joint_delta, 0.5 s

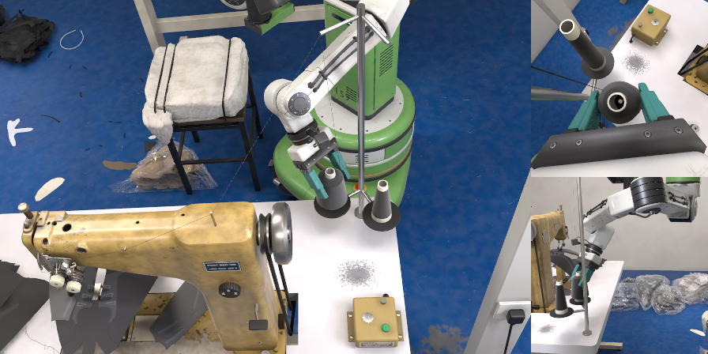R joints -118 100 106 125 -54 -78 75, 487 422 187, 0 57 -82, 100 -1 0, 62. Torso joints 414. Camera 1032 990 1230, -34 -52 -78, -73 67 -13

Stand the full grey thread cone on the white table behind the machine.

R501498502499502500499495 T513
